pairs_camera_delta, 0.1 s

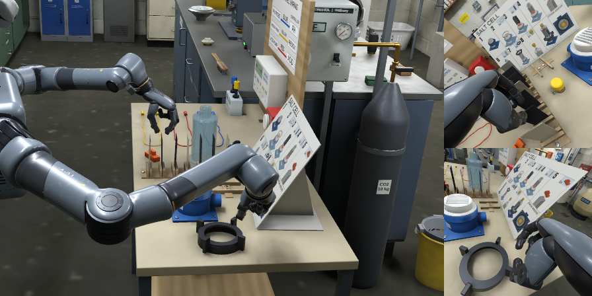R 59 169 1595, -37 75 55, 55 -30 78, 7, tips 17 30 107, 25 62 109, 6 44 75, -13 40 67. L -190 -60 1970, -7 92 40, -99 -1 -15, 15, tips 17 -32 122, 25 -63 124, 6 -64 124, -13 -40 66. Camera 1744, 6 -92 -39

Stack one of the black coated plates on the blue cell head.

R: position x=+0 y=+1 z=+0 rotation rx=-0.1 ry=+0.1 rz=+0.0 grip=-1 thumb thumb_x=+0 thumb_y=-1 thumb_z=+0 index index_x=+0 index_y=+0 index_z=+0 middle middle_x=+0 middle_y=+0 middle_z=+0 ring ring_x=+0 ring_y=+0 ring_z=-1 | L: position x=+1 y=+1 z=-1 rotation rx=+0.0 ry=+0.1 rz=-0.1 grip=+8 thumb thumb_x=-1 thumb_y=+6 thumb_z=+2 index index_x=+0 index_y=-4 index_z=+1 middle middle_x=+0 middle_y=-3 middle_z=+1 ring ring_x=+0 ring_y=+1 ring_z=+0
